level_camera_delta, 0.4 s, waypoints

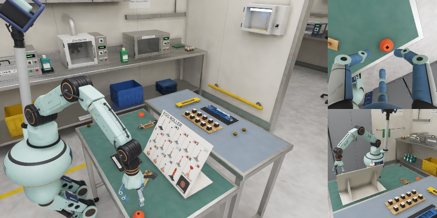R -113 802 646, 6 100 -7, -45 -3 -89, 61, tips 0 -38 147, 34 19 147, -34 19 146. Base. Camera 902, 1 48 88, 100 -1 0

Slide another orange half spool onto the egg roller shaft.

R506537481507495507501t500500500i500500500m500500500 B500500500
